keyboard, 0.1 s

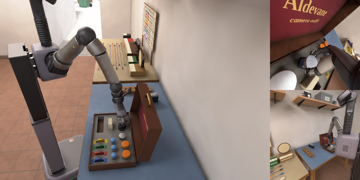R -46 695 725, -6 99 15, 37 16 -91, 41, tips 13 7 105, 20 60 105, 5 61 105, -9 36 46. Base. Camera 803, 2 56 83, 100 -4 0

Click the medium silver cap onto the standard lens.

> d2 f12 s2 k1 x15
